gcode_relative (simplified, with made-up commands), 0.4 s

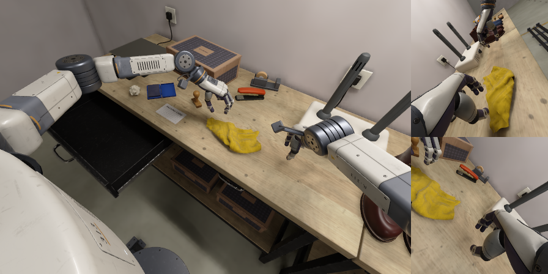R 637 -196 1008, 0 -1 -100, 94 33 0, 39, tips 15 20 125, 24 74 125, 6 74 125, -10 40 66, -21 39 60. L 655 101 1003, 6 -19 -98, -43 88 -19, 40, tips 15 -19 125, 24 -74 126, 6 -74 125, -10 -40 66, -21 -39 59. Base. Camera 167 -186 1510, 52 37 -77, 61 -79 3

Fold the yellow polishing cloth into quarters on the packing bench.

T1 G91 G1 X2.4 Y5.4 Z-1.1 A0.1 B0.1 C0.4 S39.1
T2 G91 G1 X17.3 Y-37.5 Z2.0 A9.0 B3.0 C6.8 S39.5
